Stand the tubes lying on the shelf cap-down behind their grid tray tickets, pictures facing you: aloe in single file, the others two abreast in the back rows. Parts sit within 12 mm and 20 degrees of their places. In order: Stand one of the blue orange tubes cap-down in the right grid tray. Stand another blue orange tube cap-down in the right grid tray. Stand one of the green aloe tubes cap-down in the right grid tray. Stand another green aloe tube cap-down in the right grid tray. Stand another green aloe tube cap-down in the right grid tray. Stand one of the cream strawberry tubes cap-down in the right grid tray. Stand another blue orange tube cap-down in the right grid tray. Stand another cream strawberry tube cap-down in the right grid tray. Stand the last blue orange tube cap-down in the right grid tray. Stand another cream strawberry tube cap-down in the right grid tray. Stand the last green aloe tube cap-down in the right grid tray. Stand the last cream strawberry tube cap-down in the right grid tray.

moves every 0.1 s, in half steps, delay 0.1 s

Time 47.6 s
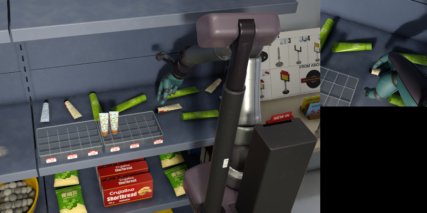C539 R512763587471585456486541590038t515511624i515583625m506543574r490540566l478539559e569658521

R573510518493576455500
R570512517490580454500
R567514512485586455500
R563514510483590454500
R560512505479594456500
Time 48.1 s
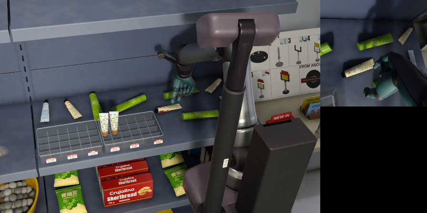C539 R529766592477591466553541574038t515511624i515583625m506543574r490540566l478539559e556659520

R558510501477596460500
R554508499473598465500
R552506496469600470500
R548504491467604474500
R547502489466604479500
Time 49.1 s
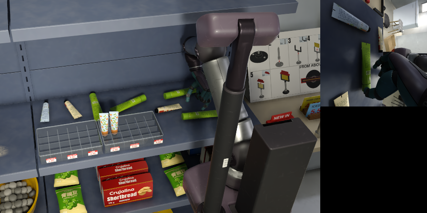C539 R547768590460586467582516444038t515511624i515583625m506543574r490540566l478539559e548676542

R535504477468596509500
R526508481475576509500
R516512488483554506500
R507508493489530505500
hold
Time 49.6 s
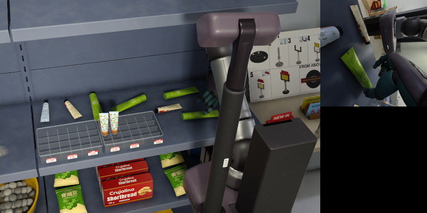C539 R553769586439577482529501404038t515511624i515583625m506543574r490540566l478539559e557679550

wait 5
R501500497
hold
hold
hold
R502516499t500505500i500495500
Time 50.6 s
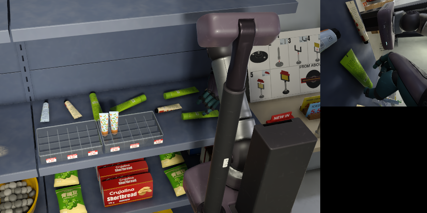C539 R553770586438577483526500404038t515511624i515583625m506543574r490540566l478539559e557679550

R503530498
R503542498t500505500i500495500
R503542498t500504500i500495500
R502534499i500495500
R502524499t500503500i500495500
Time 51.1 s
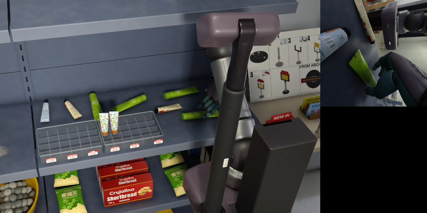C539 R553776586438576483526500404028t515517624i515576626m506543574r490540566l478539559e557682553

Rt500503500i500495500
Rt500504500i500495500
Rt500504500i500494500
Rt500504500i500494500
Rt500504500i500494500
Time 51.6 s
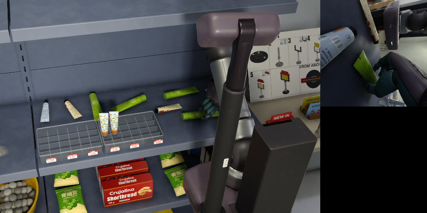C539 R553778586438576483526500404019t515522624i515568626m506543574r490540566l478539559e557683554

Rt500503500i500496499
Rt500507499i501493498m500500498r500500498l501500499
R502498499t501512497i502489496m500500497r500500497l501500497
R502490499m500500497r500500497
R501480497502498499500t501513497i501488497m500500497r500500497l501500497
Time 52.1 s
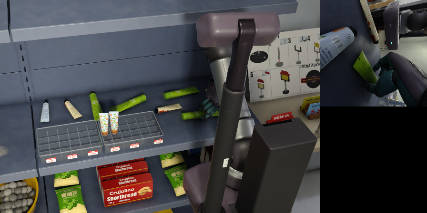C539 R553778586438577483526500404017t516523624i516566625m506543571r490540564l479539557e557683554

R499466498505488497500m500500497r500500497
R494458499509472492500t500511498m500500497r500500497l500501498
R485456498516444488500m500500497r500500497l500500498
R473456496524420482500
R463458490531402482500m500500497r500501497l500501498
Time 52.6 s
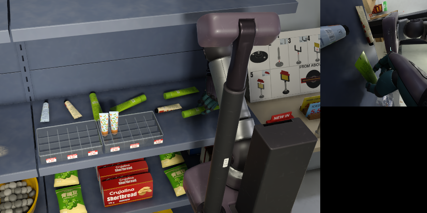C539 R552772586445580476544504410016t515523624i515565625m506544567r490540559l479539553e554680550

R456458487538394485500
R456456483541390493500
R456456478540388500500m500501498r499501499l500501499
R456454476538388507500
R458454475536388512500
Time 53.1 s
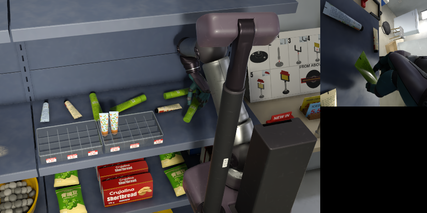C539 R544764583473591469593517468016t515523624i515565625m506544563r490541557l478541551e546669532

R458454472533390519500r500502499
R462452470529390524500
R462452467523390528500
R464452466517392530500
R464454466510392531500
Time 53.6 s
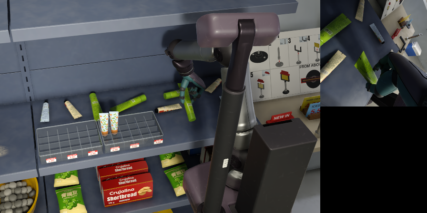C539 R535754577482594471579531553016t515523624i515565625m506545563r490543556l478541551e560654505

R464456466506396532500
R465458468503400531500
R466462469501406528500
R468466468498410527500
R469470470497414525500
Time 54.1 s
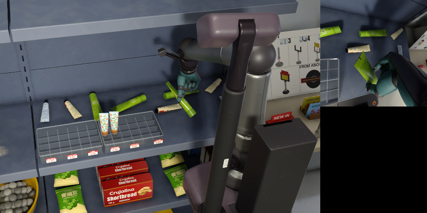C539 R528745570486591462518540590016t515523624i515565625m506545563r490543556l478541551e573651493

R469474470497416525500
R467478471494418525500
R465482470496420527500
R465486470492420529500
R465492470492420531500
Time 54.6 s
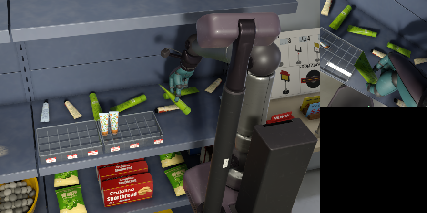C539 R521741564494588454465542584016t515524624i515565625m506545563r490543556l478541551e574651492

R463496471489418535500
R460504471486416542500
R458512472481414548500
R457520473471412552500
R456528471463412554500
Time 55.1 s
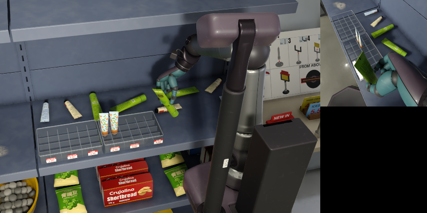C539 R513742557501583444416531544016t515524624i515565625m506545563r490543556l478541551e569652502

R459532469455416552500
R466534465452424547500
R477526465459440536500
R489518467470458524500
R497508476484476512500
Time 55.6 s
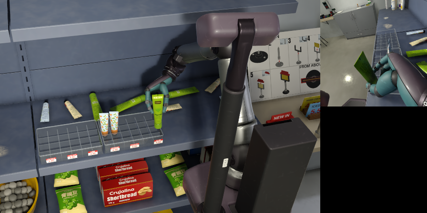C539 R506747551513565425401505487016t515524624i515565625m506545563r490543556l478541551e558663529

hold
hold
R503500498498500501500
hold
hold
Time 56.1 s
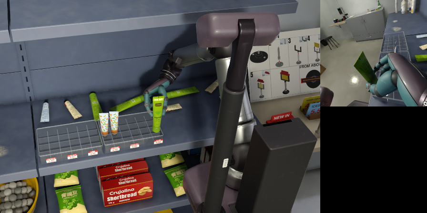C539 R506748548516562423402500480016t515523624i515565625m506545563r490543556l478541551e556666533

R502512499498500497500
R499524498497500495500
R502536496495500496500
R507540496
R508544495
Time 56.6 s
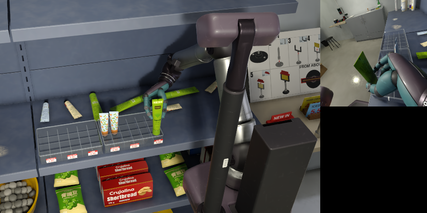C539 R506752548517560422402501480016t515524624i515565625m506545563r490543556l478541551e555667535

R508546497
R503542498
R502532499
R502518499
hold
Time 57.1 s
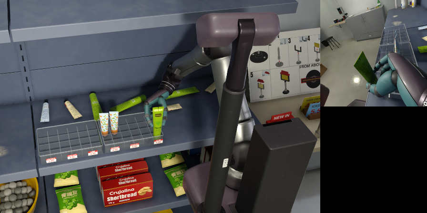C539 R506761548517559421402501480016t515523624i515565625m506545563r490543556l478541551e553671540

hold
R503502501t501509498i501492498
Rt500503500i500497500
Rt500499500i500501500
R504498502t499497500i500503500
R502492506t499495500i500505500
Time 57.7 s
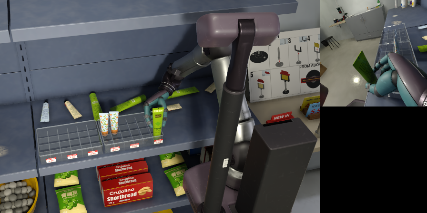C539 R506761548517560422402501480019t516522624i515567626m506545563r490543556l478541551e553672540

R500486512t499485500i500517500m500499505r500498503l500500503
R496478524t500490500i500514500m500498507r500499503l500499503
R490472537502500496500m500499507r500498506l501498506
R474476552507500481500m500500506r500499504e474514504
R456488561516504466500m500501504l500500503e456518497
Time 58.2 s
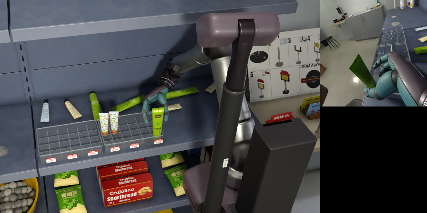C539 R505758553518560422402502480037t515510624i515583626m506543570r490541561l479540556e553672541

R439502565535516454500m500501503r500500502l500500502
R429510564555530453500r500500502l500500502
R433508559570540460500r500500502
R439504553577546468500r500500502
R448498552581548475500
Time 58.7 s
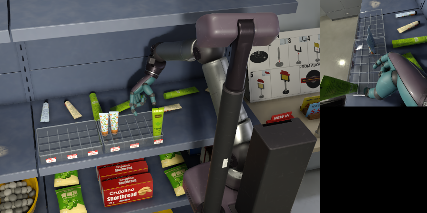C539 R493759566526574438406534502038t515510624i515583626m506544574r490541564l478539559e545671535

R455494552582548476500r500499501
R458492557582546476500
R460494563584546475500
R460504575587544476500e425508408
R459516585591542475500
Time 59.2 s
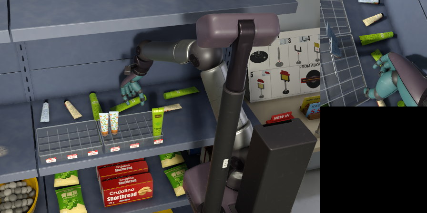C539 R483760582529594483425534557038t515510624i515583626m506544574r490540566l478539559e537664512

R463534590594536476500
R465544586590528478500
R476544563574516482500
R486538537555508486500
R495524515532502491500
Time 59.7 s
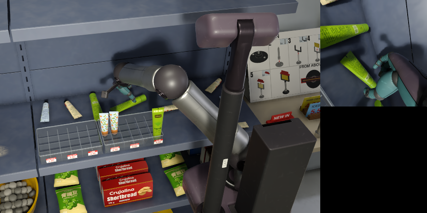C539 R477768599544586527441505581038t515510624i515583626m506544574r490540566l478539559e511681495

hold
R503502501
hold
hold
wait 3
R504498500
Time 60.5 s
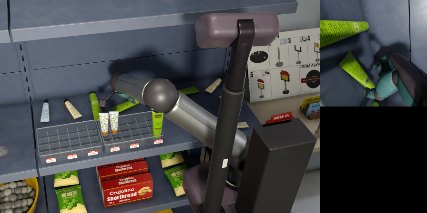C539 R477770600545583533441500581038t515510624i515583626m506544574r490540566l478539559e507685491

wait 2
R504512500t500505500i500495500
R504528500
R503540498500502500500t500505500i500495500
R502542499t500504500i500495500
R502534499t500504500i500494500
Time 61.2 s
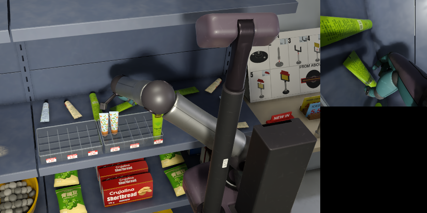C539 R477775600546583532442500581030t515516624i515577626m506544574r490540566l478539559e505688491

R502524499i500494500
Rt500504500i500494500
Rt500504500i500494500
Rt500504500i500494500
Rt500504500i500494500
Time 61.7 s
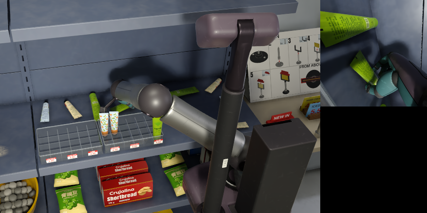C539 R477778600546583532442500582020t515521624i515569626m506544574r490540566l478539559e504690492

Rt500501500i500497499
Rt500506499i501494498m500500499r500500499l501500499
Rt501510498i502490497m500500497r500500497l501500497
R503496498t501512497i502489497
R503490498t500512497i501489497m500500497r500500497l501500497
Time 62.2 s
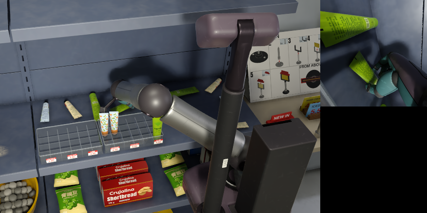C539 R477778600546583532442500581018t515522624i516566625m507544572r490540564l479539557e504690492

R503480498499500503500m500500497r500500497
R503464501494498509500t500510498m500500497l500500498
R506452501486494516500m500500497r500500497l500500498
R511448502472488527500
R515450502461482539500t501510498i502489497m500500497r500501497l500501498
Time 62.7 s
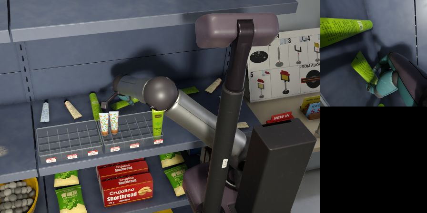C539 R477773600541586529441501580016t515524624i515566625m507544568r490540560l479540554e508685494

R522452500457478544500
R524452497455476545500m500500497l500501498e662416620
R526450488457474541500r499501499
R530452483456474540500
R538450474455472541500m500501499r500501499l500501499
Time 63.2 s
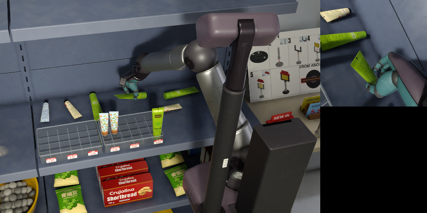C539 R481764598509600502427505568016t515523624i516565625m507544564r490541557l478541551e542664519

R547448466453470542500
R560444452449464547500
R574442437442458551500r499502499
R579442424436450552500
R580444416432444553500
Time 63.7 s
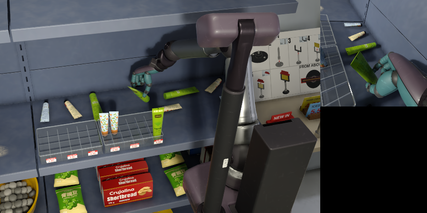C539 R490755588486594470413502549017t515523624i516565625m507545563r490543556l478542551e563662529

R572456412426438544500
R561470409423430532500e521562593
R543486404429424515500
R523500402443420496500
R509508409461432487500
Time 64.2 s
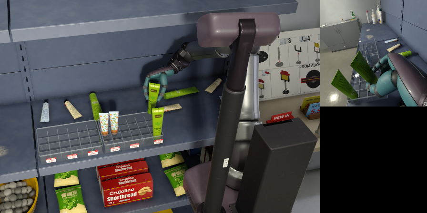C539 R502747568491564424400494506017t515523624i516565625m507545563r489543555l478542551e574670543

R502510428479452485500
R500506452
R503502475497488495500
hold
R502500496500498500500
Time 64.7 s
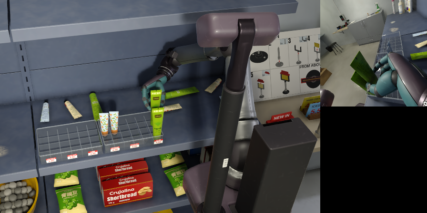C539 R504748556517553417402500480017t515523624i516565625m507545563r489543555l478542551e567675549

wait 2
R502498499
hold
R500506500
R499520498496500498500
R500534500
R503542501
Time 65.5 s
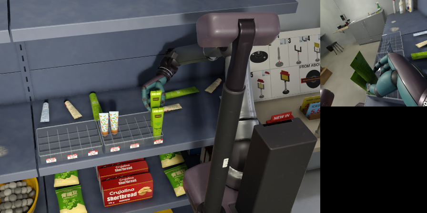C539 R503749556517553417402500480017t515523624i516565625m507545563r489543555l478542551e567676549

R506544501499500498500
R506546498
R504542500
R502536499
R502524499t502510498
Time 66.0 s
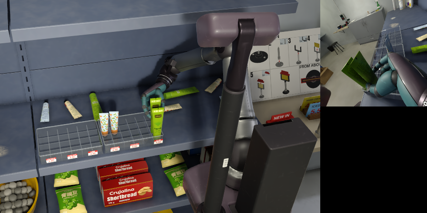C539 R504759557518551416402501479017t515523624i516565625m507545563r489543555l478542551e566681554

hold
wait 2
Ri501490498
R502500499t500505499i500495499
Rt500499500i500501500
R503500501t500497500i500502500
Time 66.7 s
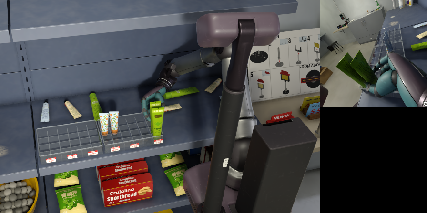C539 R504761557518551416402501480017t516523624i515566625m507545563r489543555l478542551e565682555

R502496503t500496500i500504500
R500492507t499489500i500514500m500499503r500498502l500499502
R499488513t499488500i500515500m500500506r500499504l500499503
R497482525t499493500i500510500m500500506r501497504l501498506
R491476539504500502500m500500506r500499506l501499503
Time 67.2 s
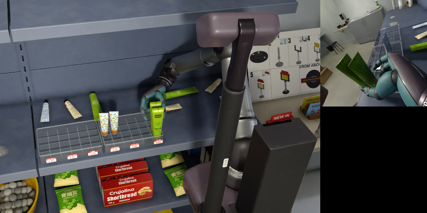C539 R503760559518551416402501479038t515510624i515582625m507545568r490541559l478540554e565683555

R472474549519500512500i500501500m500499505r500499503
R448478552539500525500r500500502l500500502
R421494550564500537500m499499502r500500502
R401510546581502546500e487468468
R389524545595506549500m500500501r500500502l500500502e487462461
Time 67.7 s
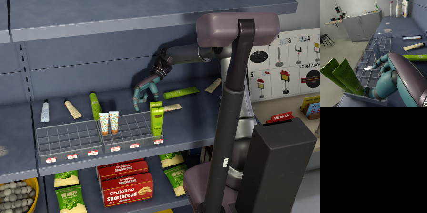C539 R492759570507576435403491478038t515510624i515583625m506543574r490540564l478540557e564681553

R382532546602508549500r500500502
R381532547603508543500l501500501
R379528548605508538500
R374520547604508526500l501499501
R373516545605508516500
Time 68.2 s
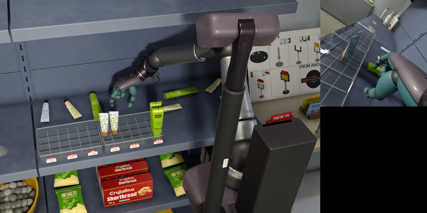C539 R468765581481598493406480472038t515510624i515583625m506543574r490540566l479540559e562676548

R376512541603508506500
R388514533597508500500
R419516521577508498500
R452516509554506499500
R481512503
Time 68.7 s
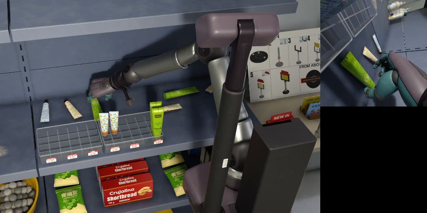C539 R445768591480582554405497469038t515510624i515583625m506543574r490540566l479539560e548675542

R496506500514502500500
R500502500504500500500
hold
hold
hold
